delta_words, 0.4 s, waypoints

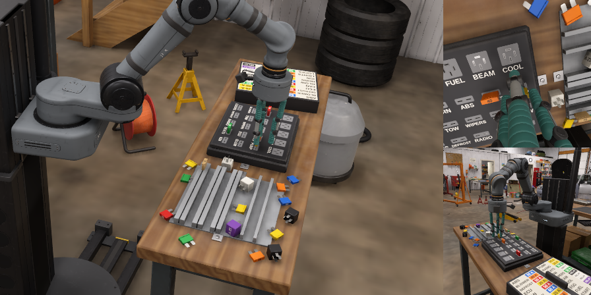R 208 854 1351, 0 100 0, 27 0 -96, 34. Base. Camera 927, 6 55 83, 99 -11 0

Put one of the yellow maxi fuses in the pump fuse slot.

R down 11 close 12 B500500500
